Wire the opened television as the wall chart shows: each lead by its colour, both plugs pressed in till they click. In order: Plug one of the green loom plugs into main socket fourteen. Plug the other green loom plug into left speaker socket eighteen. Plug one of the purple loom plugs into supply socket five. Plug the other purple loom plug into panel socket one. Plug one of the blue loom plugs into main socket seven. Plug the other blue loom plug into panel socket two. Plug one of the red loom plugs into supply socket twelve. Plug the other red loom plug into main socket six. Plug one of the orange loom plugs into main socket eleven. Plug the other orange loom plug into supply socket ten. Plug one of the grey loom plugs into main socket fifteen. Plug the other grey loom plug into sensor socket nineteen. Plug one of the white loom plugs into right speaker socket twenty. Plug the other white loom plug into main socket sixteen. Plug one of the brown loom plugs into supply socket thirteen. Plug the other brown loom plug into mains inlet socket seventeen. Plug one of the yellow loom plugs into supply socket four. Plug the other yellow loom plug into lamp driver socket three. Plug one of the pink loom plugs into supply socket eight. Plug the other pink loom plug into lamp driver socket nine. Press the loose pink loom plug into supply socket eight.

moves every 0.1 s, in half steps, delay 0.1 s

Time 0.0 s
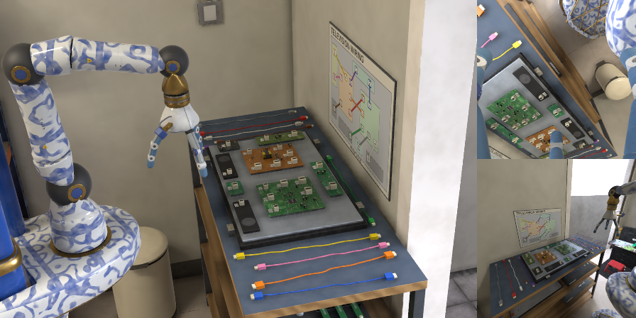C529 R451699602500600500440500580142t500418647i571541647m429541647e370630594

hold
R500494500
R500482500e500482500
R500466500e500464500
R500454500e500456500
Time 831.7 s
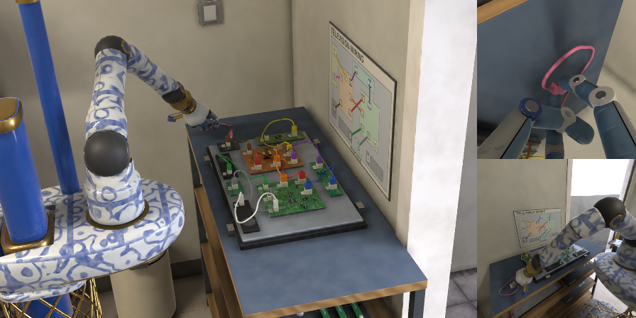C529 R456759763539576551545435562019t500528602i513504650m490502648e401656678

hold
hold
hold
hold
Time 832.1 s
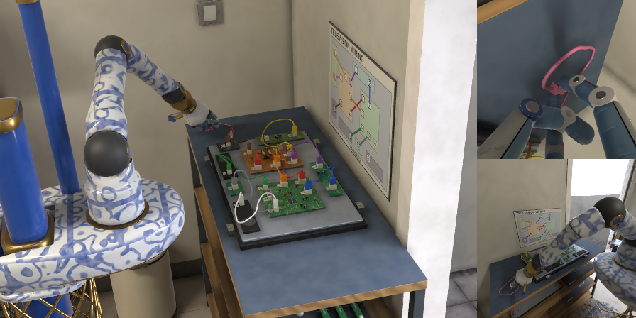C529 R456759763539576551545435562019t500528602i513504650m490502648e401656678

hold
hold
hold
hold
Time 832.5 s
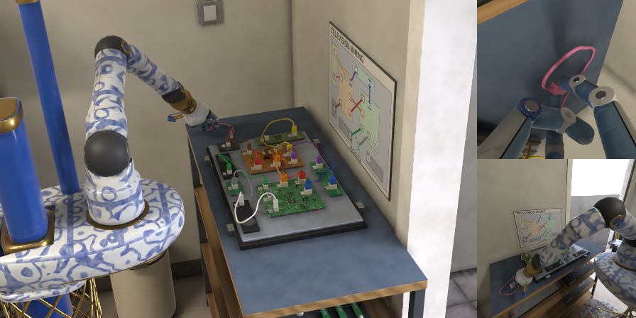C529 R456759763539576551545435562019t500528602i513504650m490502648e401656678

hold
hold
hold
hold
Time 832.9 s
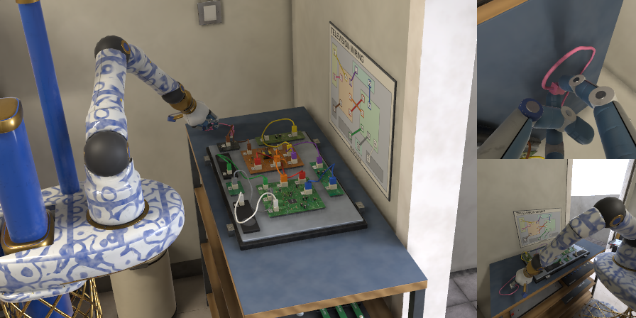C529 R456759763539576551545435562019t500528602i513504650m490502648e401656678

hold
hold
hold
hold
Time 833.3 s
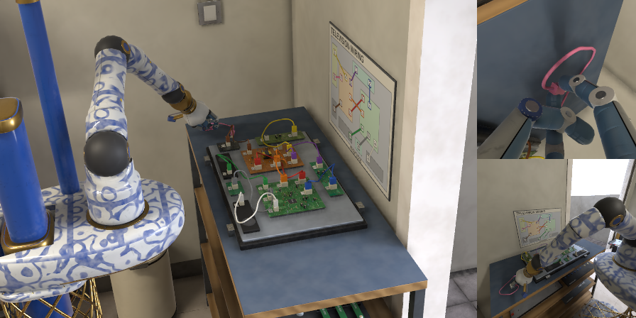C529 R456759763539576551545435562019t500528602i513504650m490502648e401656678

hold
hold
hold
hold
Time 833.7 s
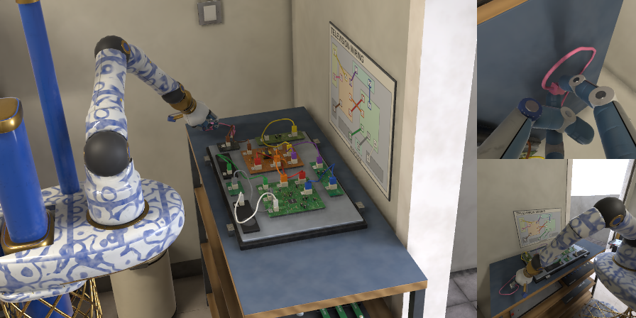C529 R456759763539576551545435562019t500528602i513504650m490502648e401656678

hold
hold
hold
hold
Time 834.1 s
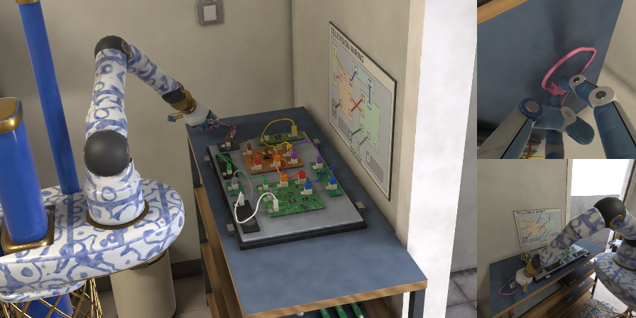C529 R456759763539576551545435562019t500528602i513504650m490502648e401656678

hold
R500506500
R500512500
R500520500
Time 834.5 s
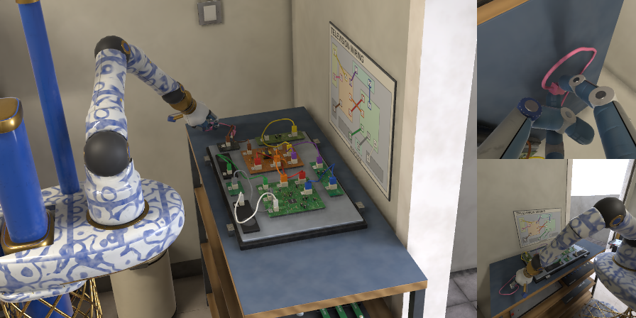C529 R456759763539576551545435562019t500528602i513504650m490502648e401657678

R500526500
R500524500
R500516500
hold
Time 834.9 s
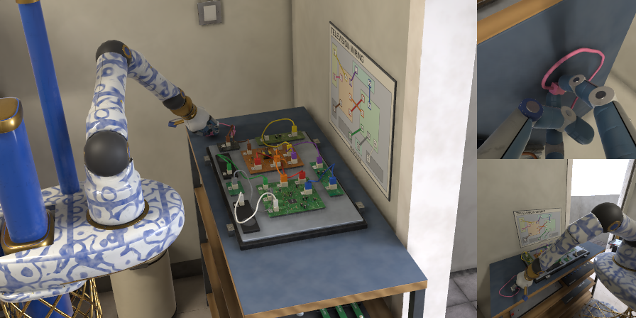C529 R456765763539576551545435562019t500528602i513504650m490502648e401661680

hold
hold
Ri491498497m508499497
Ri506503500m492505499
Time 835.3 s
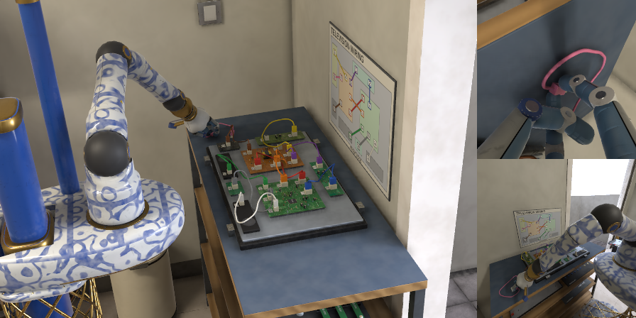C529 R456765763539576552545435562019t500528602i513504650m490502648e401661680

Ri509505500
R500502500i509505500m492505500
Rm491506500
Rt500500499i500502499m497504500
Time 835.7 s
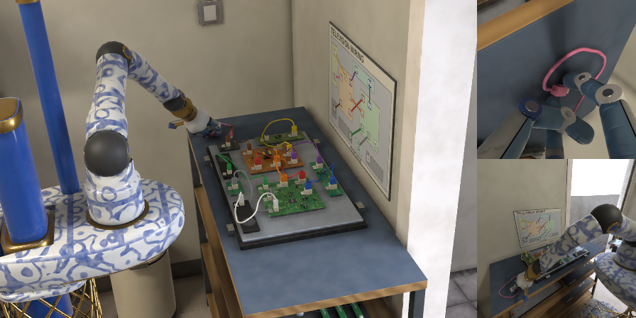C529 R456765763539576551545435562029t500528602i519508650m483506647e401661680

Rt500500498i497501498m500503500
hold
Ri498501498m502501499
hold
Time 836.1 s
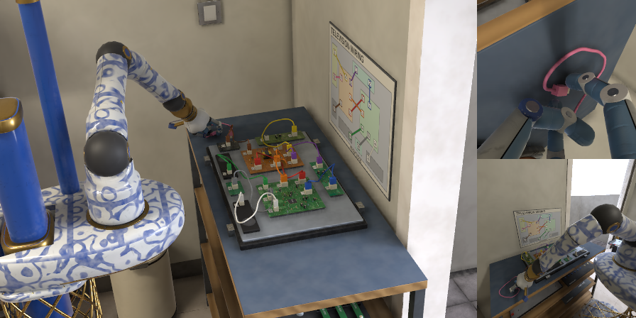C529 R456765763539576551545435562031t500528600i518510648m481510648e401661680

Rt500500501
Rt500500502
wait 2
R500500500496500496500
R499500501493502490500
R496498502489506482500
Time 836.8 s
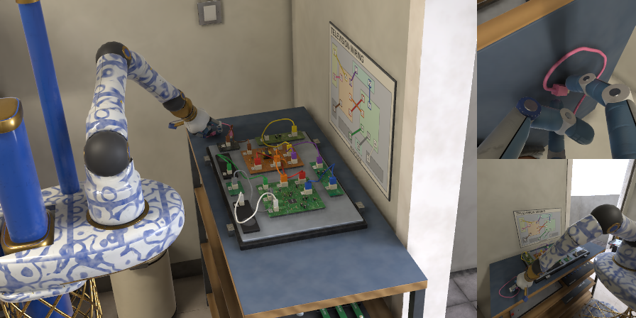C529 R456765763540577550544436563031t500528602i518510647m482510646e400662680

R494496503486508477500
R495496506485510475500
R495496506485510475500
R493498505486506479500
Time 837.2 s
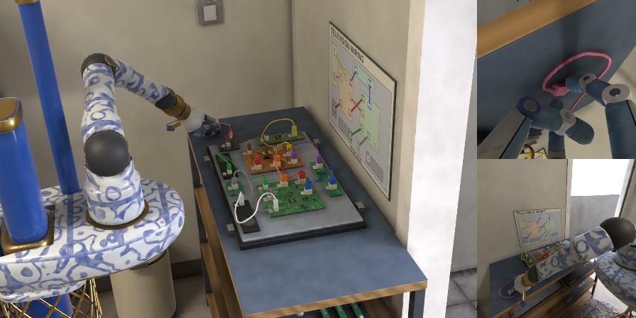C529 R456765763555574539537436568031t500528602i518510647m482510646e385674682

R496498502491504486500
R499498501495504493500
R500498500498502496500
R500500500
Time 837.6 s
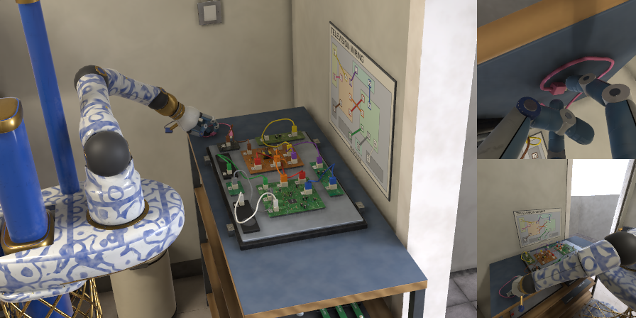C529 R455765764562571533534438570031t500528602i518510647m482510646e382678682

hold
Ri492495500m508495501
Ri491495500
Ri490495499m509495500
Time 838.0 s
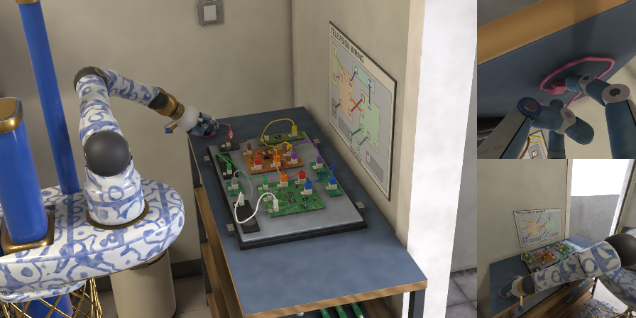C529 R455765764563570532534437570029t500528602i517510647m483510647e382679682

Ri492495498m509495498
Ri492495497m509495496
Ri488493495m512494495
Ri486493494
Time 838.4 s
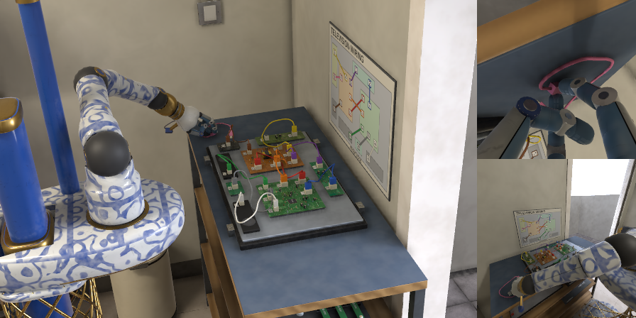C529 R455765764563570532533437570019t500528602i510505647m489506648e382679682

Ri485493492
Rt500500498i484492490
Ri484493489
hold
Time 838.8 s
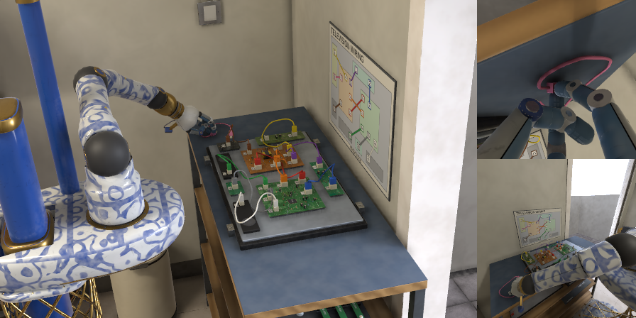C529 R455764764563570533533437570012t500528601i504503645m493504647e382679682

hold
Rt500500502i510505502m493504500
Ri508504500m492505500
Ri509503500
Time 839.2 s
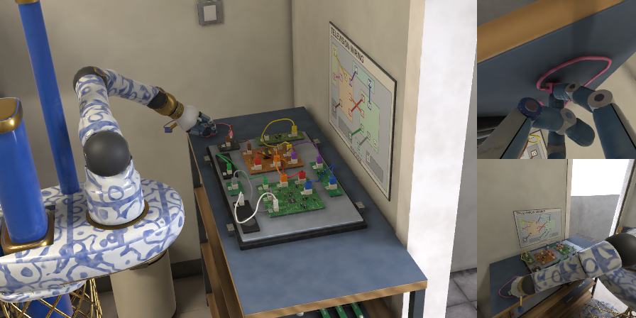C529 R455765764563570533533437570014t500528601i505504644m491505647e382679682

Ri509504500m492504499
Rt500500499i511506502m492504500
Rt500500498i508505502m495503500
hold
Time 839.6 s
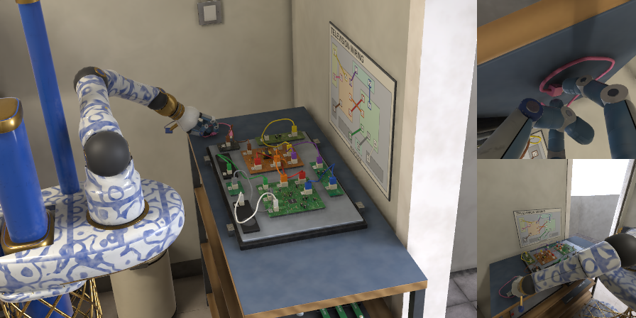C529 R455765764563570532534437570031t500528601i518510646m480511647e382679682

hold
Ri501501501
Rt500500501
hold
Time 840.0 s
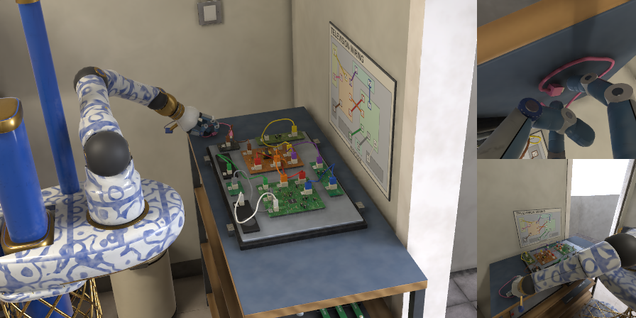C529 R455765764563570532534437570033t500528600i520511647m480512647e382679682

Rt500500502
R500500500501500501500
R501498499502502504500
R501496496503504508500
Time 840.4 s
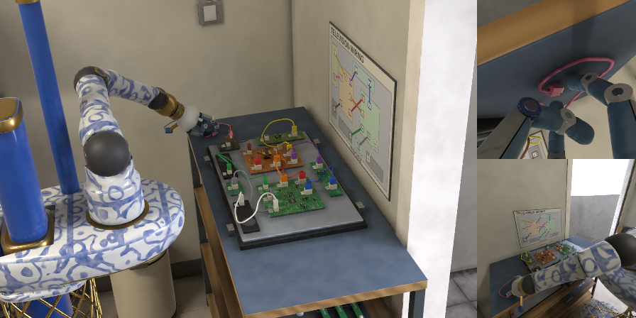C529 R455765764562571532535437570034t500528602i520512647m480512647e382678682

R501494496508506515500
R504492496511508521500
R504492496512510525500
R503492494513510528500
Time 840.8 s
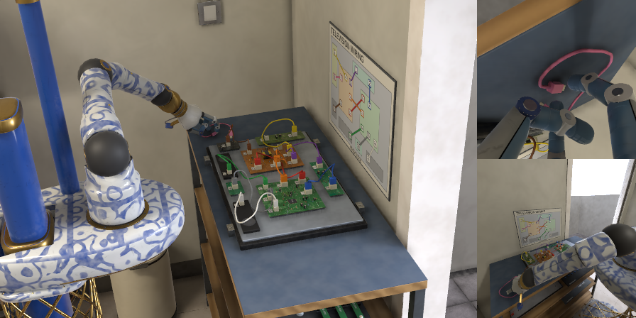C529 R455764763554577535548438562034t500528603i520512647m480512647e388671682

R503496494512510525500
R503500494509508522500
R501506499506506517500
R501512499505502510500
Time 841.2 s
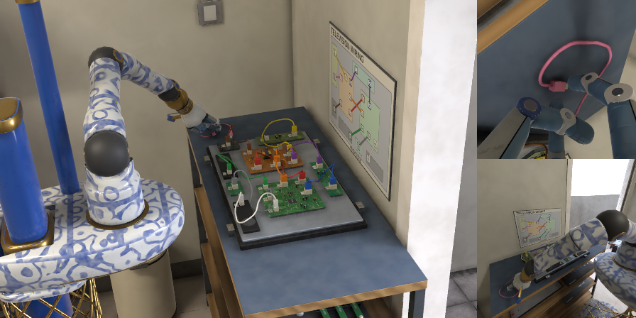C529 R455763762544582537560442555034t500528602i520512647m480512647e395665681

R500512500
R500508500
hold
hold
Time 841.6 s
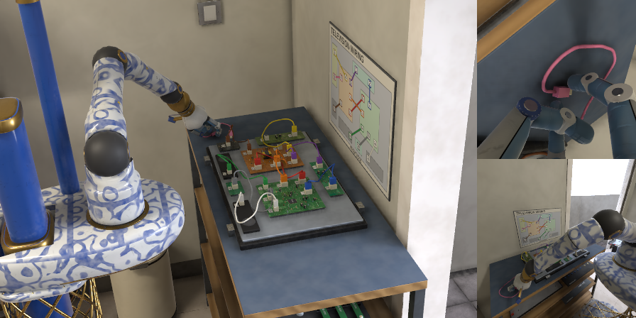C529 R455766762542582538562443554034t500528603i520512647m480512647e398665681

R501500499
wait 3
Ri492495501m508495501
hold
Ri491494500m509495500
Ri490494498m511494498
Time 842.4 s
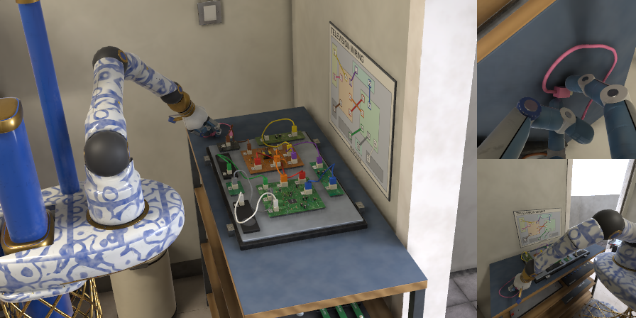C529 R455766762542582538562443554027t500528603i516509648m484509648e398665681

Ri487492495m513493496
Ri487492495m514493495
Ri488494494
hold
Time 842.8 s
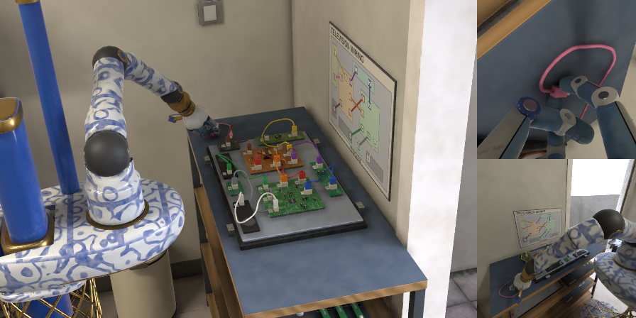C529 R456765762542582539562443554021t500528602i512505649m487506649e398664681

Ri488496495
hold
hold
R499490499
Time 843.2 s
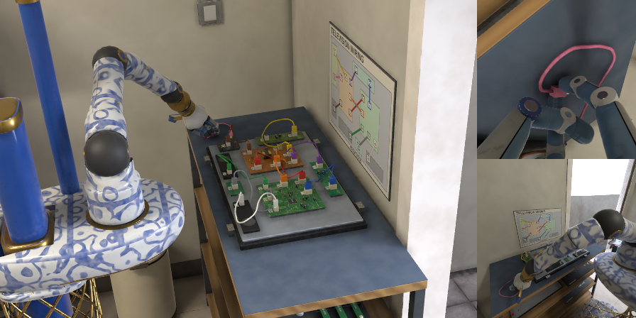C529 R456765762542582539562443554021t500528602i512505649m487506649e398664681

R499476499
R500466500
R500468500
R500478500
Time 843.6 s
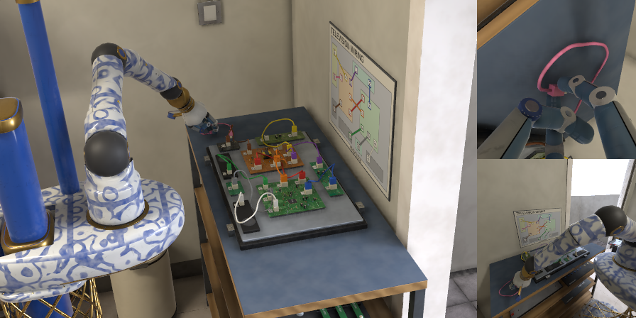C529 R455761762542582538562443554019t500528603i512503649m488503649e398661680

hold
hold
hold
hold
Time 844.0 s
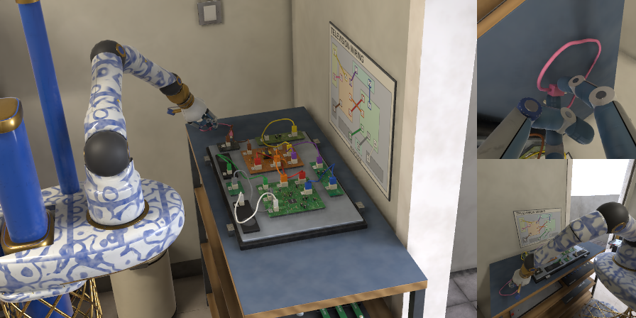C529 R455758762542582538562443554020t500528602i512503649m488503649e398660679

hold
hold
hold
hold
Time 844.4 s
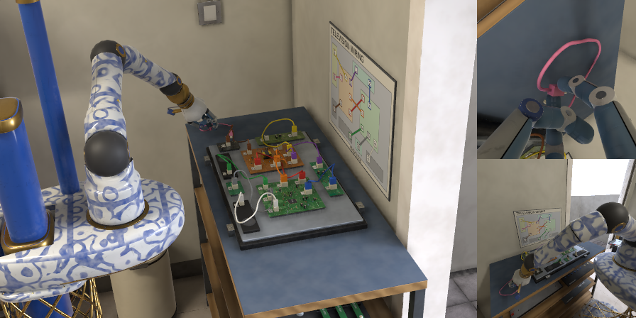C529 R455758762542582538562443554019t500528603i512503649m488503649e398660679

hold
hold
hold
hold
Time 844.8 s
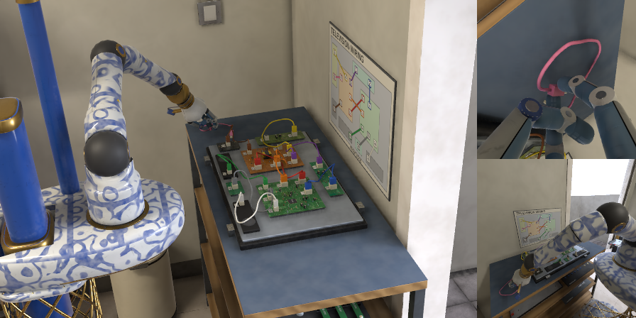C529 R455758762542582538562443554020t500528602i512503649m488503649e398660679

hold
hold
hold
hold
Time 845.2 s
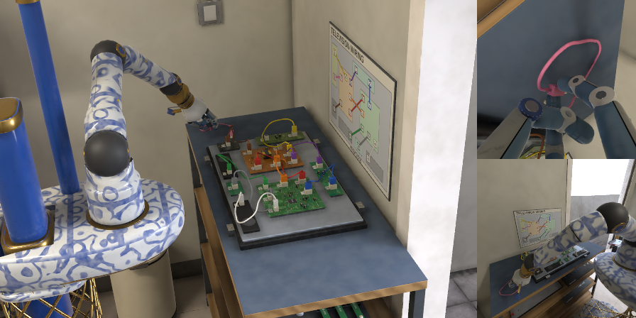C529 R455758762542582538562443554019t500528603i512503649m488503649e398660679

hold
hold
hold
hold
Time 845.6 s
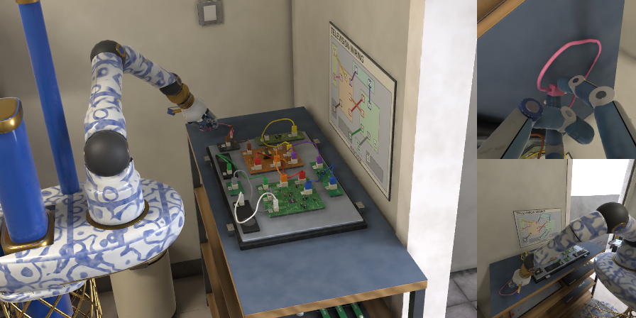C529 R455758762542582538562443554020t500528602i512503649m488503649e398660679

hold
hold
hold
hold
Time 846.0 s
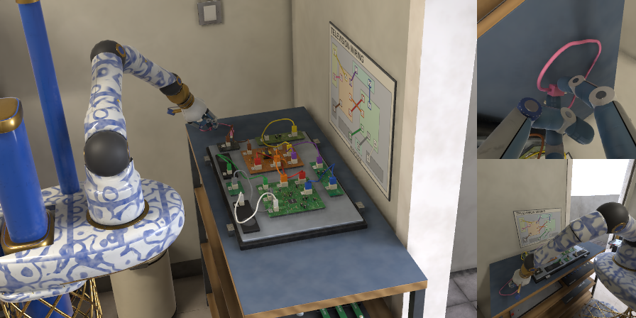C529 R455758762542582538562443554020t500528602i512503649m488503649e398660679

hold
hold
hold
hold
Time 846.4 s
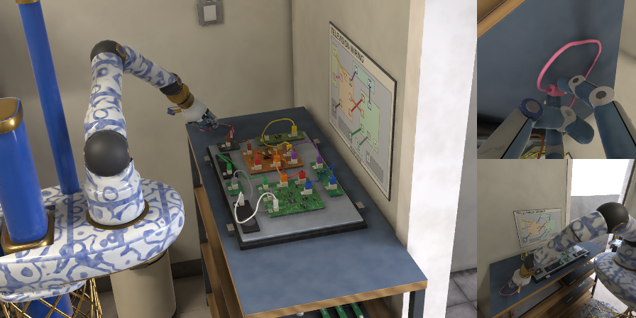C529 R455758762542582538562443554020t500528602i512503649m488503649e398660679

hold
hold
hold
R500494500
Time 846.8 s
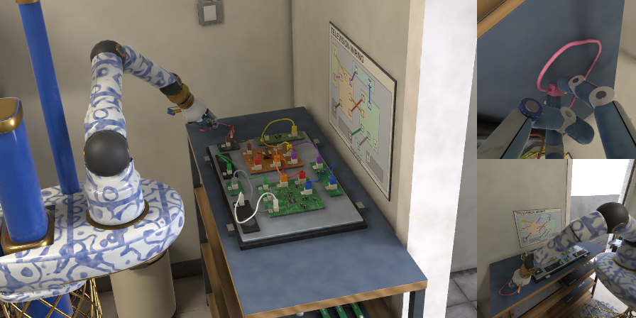C529 R455758762542582538562443554020t500528602i512503649m488503649e398660679

R500484500
R499472501500498500500
R500460503
R501446501499496501500
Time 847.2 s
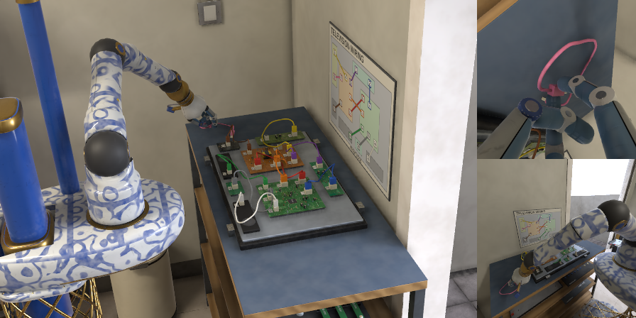C529 R455754763542582539562443555019t500528603i512503649m488503649e398656678

R500430503499494501500e505462480
R499416504499492501500
R497404506499492501500
R500392506499490501500
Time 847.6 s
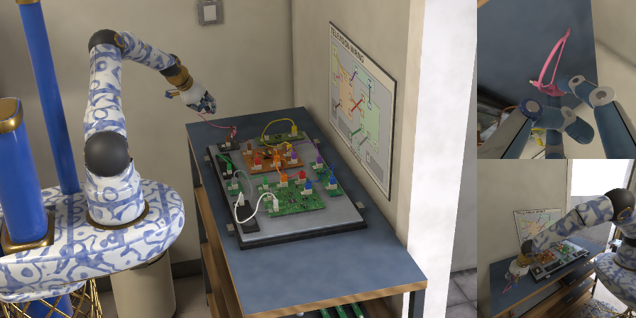C529 R455740763539583540560444557020t500528602i512503649m488503649e399649674

R500384508499488501500
R500380508497488500500
R499382510499488499500
R500384508500486500500
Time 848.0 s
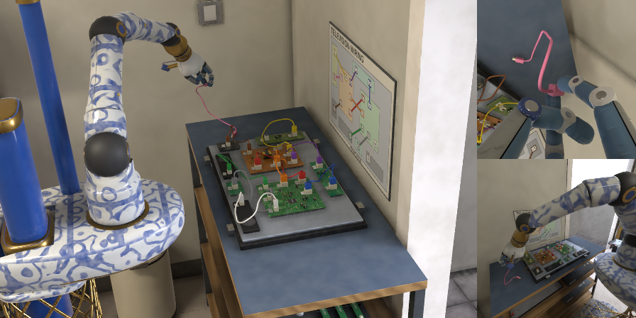C529 R454712766535583543554445564020t500528602i512503649m488503649e404637665

R500394508499486501500
R500408508499490501500
R499420507499490501500
R499438504500492500500
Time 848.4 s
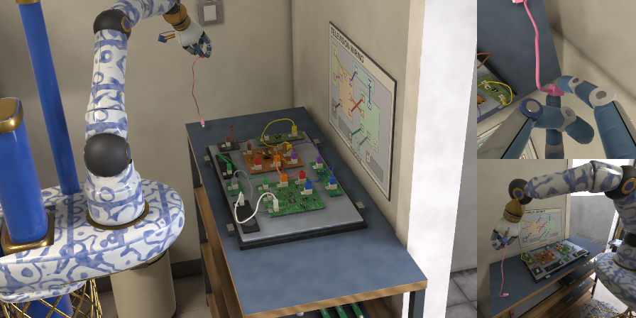C529 R454691767531584545548445568019t500528603i512503649m488503649e408634662

R502450504501494501500
R500466503
R501480501500498500500
hold
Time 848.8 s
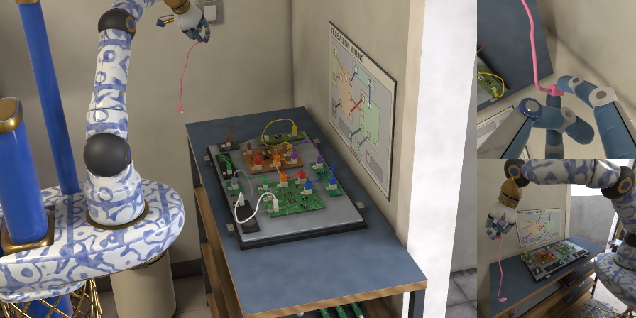C529 R454680768528584547545445570020t500528602i512503649m488503649e411634662

R500498500
hold
hold
hold
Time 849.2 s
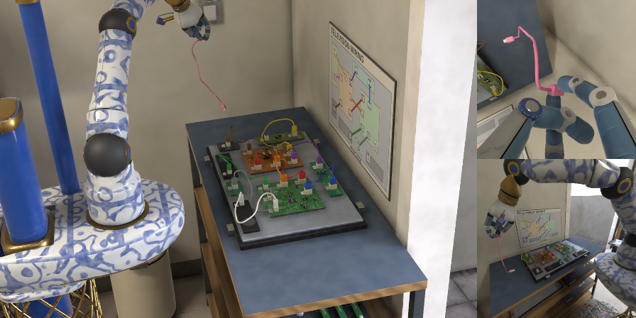C529 R454679768528584547545445571019t500528603i512503649m488503649e411634662

hold
R500498497 B500501500
R501498496 B500502500
R501500493 B500503500
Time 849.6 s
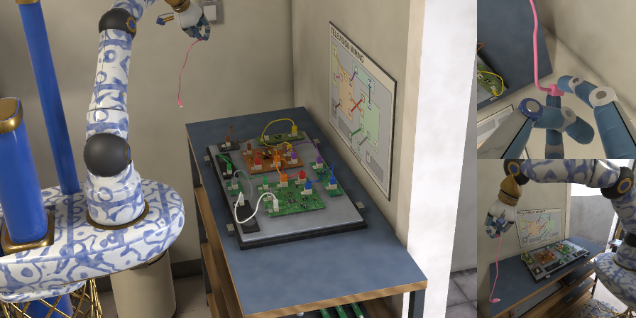C529 R454679768528584547545445571020t500528602i512503649m488503649e411633662

R502500491 B500504500
R502500489 B500505500
R502500489 B500506500
R502498486 B500508500
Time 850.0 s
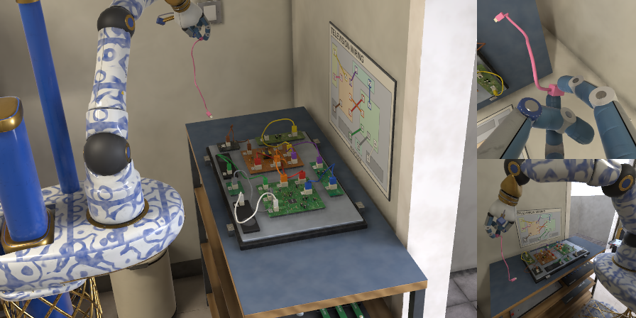C529 R454679768528584547545445571020t500528602i512503649m488503649e410632662

R504498484 B500509500
R503500481 B500509500
R505500480 B500509500
R505500477 B501510500
